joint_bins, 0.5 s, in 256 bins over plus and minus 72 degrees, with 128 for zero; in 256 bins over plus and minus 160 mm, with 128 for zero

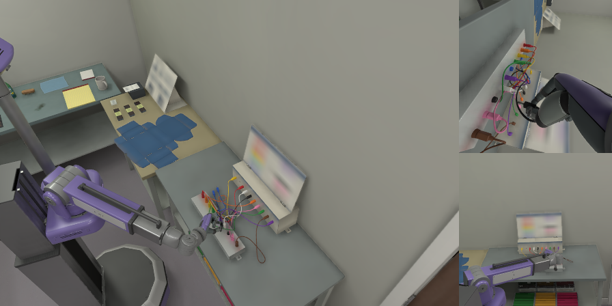R joints 42 79 107 -110 78 18, 647 -272 154, 85 0 -53, 6 99 10, 0, tips 19 38 122, 16 59 122, 7 33 70, -7 28 64, -17 31 56. Torso joints 697. Base. Camera 467 -1046 1392, 21 68 -70, 95 -32 -3

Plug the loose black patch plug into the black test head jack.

127 121 145 128 127 121 1 127 126 129 127 131 130 128 128 128 128 128 128 128 128 128 128 128 128 128
